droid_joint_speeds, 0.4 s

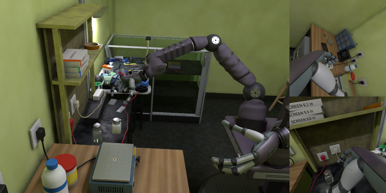R joints 14 37 24 80 128 -12 -105, 788 -75 898, 37 63 -68, 89 -46 5, 52, tips 15 -5 140, 15 89 141, 6 35 80, -9 32 70, -23 32 63. L joints 35 -27 -8 118 56 27 21, 433 489 1064, 90 -41 -14, -33 -86 39, 114, tips 15 24 137, 21 -109 141, 4 -109 141, -13 -110 136, -28 -111 118. Torso joints 334. Camera 654 1088 1502, 1 -89 -46, -100 -3 4

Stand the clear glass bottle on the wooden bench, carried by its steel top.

[-0.31, 0.81, 0.02, -1.24, 0.19, -0.71, -0.74, 0.54, 0.000, 0.000, 0.000, 0.000, 0.000, 0.000, 0.000, 0.000, 0.000, 0.000, 0.000, 0.000, 0.000, 0.000, 0.000, 0.00, 0.00, 0.00, 0.00, 0.00, 0.00, 0.00, 0.00, 0.000, 0.000, 0.000, 0.000, 0.000, 0.000, 0.000, 0.000, 0.000, 0.000, 0.000, 0.000, 0.000, 0.000, 0.000, 0.000]
